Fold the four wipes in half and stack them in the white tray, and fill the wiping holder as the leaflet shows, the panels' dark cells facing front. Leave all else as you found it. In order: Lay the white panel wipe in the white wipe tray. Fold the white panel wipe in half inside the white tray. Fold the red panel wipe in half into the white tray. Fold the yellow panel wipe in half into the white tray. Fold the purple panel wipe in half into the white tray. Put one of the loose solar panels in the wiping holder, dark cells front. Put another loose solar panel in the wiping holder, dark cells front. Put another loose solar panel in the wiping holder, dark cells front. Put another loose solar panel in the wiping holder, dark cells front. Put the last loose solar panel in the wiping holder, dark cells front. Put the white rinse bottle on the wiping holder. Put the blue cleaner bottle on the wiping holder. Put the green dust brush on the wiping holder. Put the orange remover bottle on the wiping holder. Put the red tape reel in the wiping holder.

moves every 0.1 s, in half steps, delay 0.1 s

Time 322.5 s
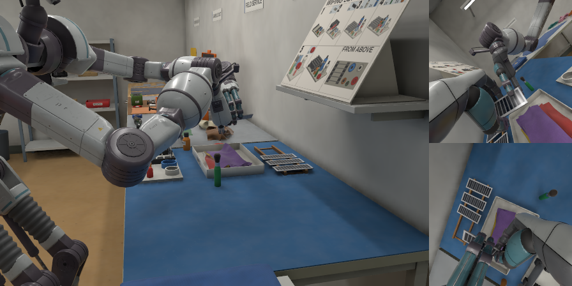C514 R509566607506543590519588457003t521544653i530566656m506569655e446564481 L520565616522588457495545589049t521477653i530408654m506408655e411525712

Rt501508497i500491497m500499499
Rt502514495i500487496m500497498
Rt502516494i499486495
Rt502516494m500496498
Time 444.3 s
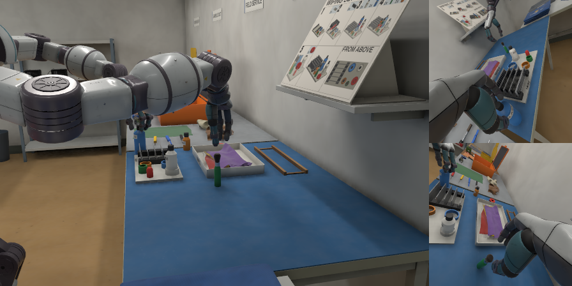C514 R503569554500600500532500595049t521523653i530593655m506593654e417528452 L419580658506600500417505555044t521474653i530410654m506410654e296498719

L501500498
L503500497
L503502497
L501502496
hold
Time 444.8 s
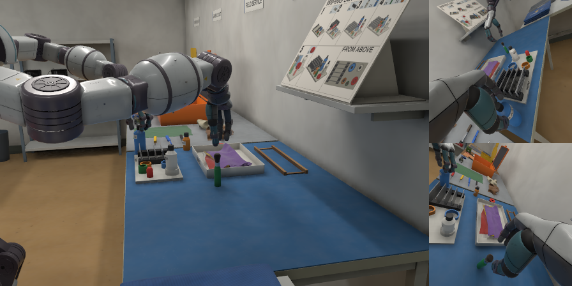C514 R503569554500600500532500595049t521523653i530593655m506593654e417528452 L419580657506600500417505555044t521474653i530410654m506410654e296499719

hold
hold
L503500500t500495500i500502500m500503500
L504500498t500492500i500506500m500507500
Lt500489500i500509500m500510500
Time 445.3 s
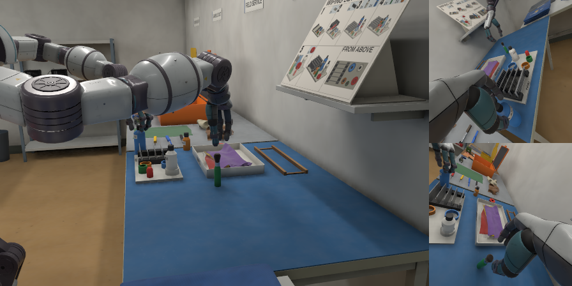C514 R503569554500600500532500595049t521523653i530593655m506593654e417528452 L419580657506600500417505555043t521473653i530411654m506411654e296499719

Lt500489500i500510500m500510500
Lt500490500i500510500m500510500
Lt500499500i500501500m500501500
Lt501492498i500506499m500504499
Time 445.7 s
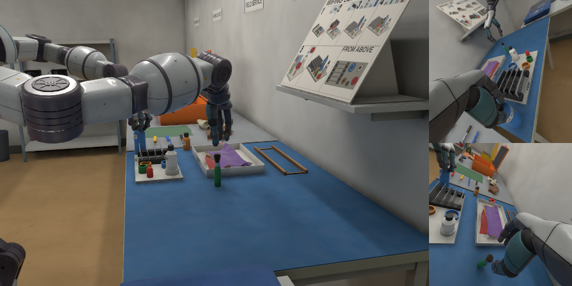C514 R503569554500600500532500595049t521523653i530593655m506593654e417528452 L420580657506600500417505555016t521459653i530424654m506424655e297499719

Lt501491497i500506498
Lt501489497i500507498m500505499
Lm501506498
L500500500t500489497i500505499m501507498
